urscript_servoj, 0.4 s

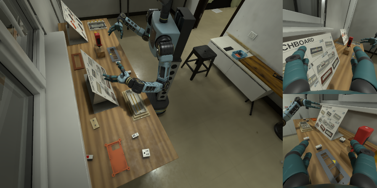R joints -4 20 29 117 97 -95 27, 410 -231 196, 33 90 -27, 94 -33 7, 103, tips 19 -61 131, 19 59 132, -19 59 132, -19 -59 132. L joints -7 17 43 123 -81 81 -135, 434 314 265, 70 -71 -7, -70 -70 12, 112, tips 19 66 131, 19 -66 131, -19 -66 131, -19 66 131. Torso joints 637. Base. Camera 382 975 933, -14 -56 -81, -99 13 9
servoj([-0.0694, 0.3408, 0.4998, 2.0486, 1.6958, -1.6640, 0.4692]) # right
rq_move(19) # right
set_thumb([0.019, -0.061, 0.131]) # right
set_index([0.019, 0.059, 0.132]) # right
set_middle([-0.019, 0.059, 0.132]) # right
set_ring([-0.019, -0.059, 0.132]) # right
servoj([-0.1211, 0.2928, 0.7514, 2.1425, -1.4120, 1.4074, -2.3494]) # left
rq_move(0) # left
set_thumb([0.019, 0.066, 0.131]) # left
set_index([0.019, -0.066, 0.131]) # left
set_middle([-0.019, -0.066, 0.131]) # left
set_ring([-0.019, 0.066, 0.131]) # left
set_torso([0.637])
set_base([0.000, 0.000, 0.0000])

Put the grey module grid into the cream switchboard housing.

servoj([0.1006, 0.5249, 0.1888, 1.8043, 1.6560, -1.7475, 0.2854]) # right
rq_move(10) # right
set_thumb([0.019, -0.062, 0.131]) # right
set_index([0.019, 0.062, 0.131]) # right
set_middle([-0.019, 0.062, 0.131]) # right
set_ring([-0.019, -0.062, 0.131]) # right
servoj([-0.1213, 0.2929, 0.7523, 2.1433, -1.4113, 1.4077, -2.3489]) # left
